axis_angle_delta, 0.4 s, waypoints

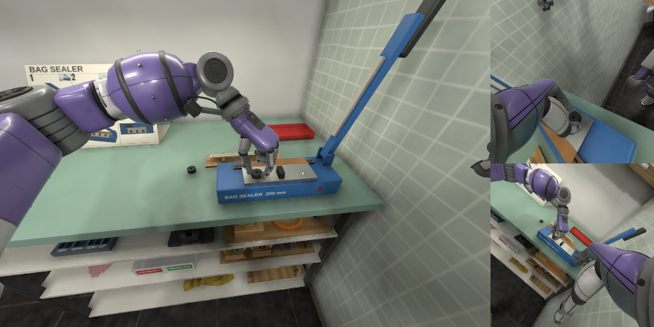R 338 -152 261, 0 -1 -100, 80 60 -1, 96, tips 15 -12 123, 21 106 124, 4 106 125, -13 107 122. L 505 118 84, 0 0 -100, 4 100 0, 10, tips 16 -29 124, 15 -64 125, 6 -44 70, -10 -40 63. Base. Head 22 37. Camera 214 32 339, 74 30 -61, 37 -93 0

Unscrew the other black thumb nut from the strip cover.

right position: 0.0 0.0 0.0; thumb: 0.0 0.0 0.0
left position: 0.0 0.1 0.1; rotation: 0.01 0.01 1.00 33.2; gripper: 0.0; thumb: 0.0 -1.4 -0.4; index: 0.2 1.4 -0.4; middle: 0.0 0.0 -0.4; ring: 0.0 -0.1 -0.4
base: 0.0 0.0 0.0
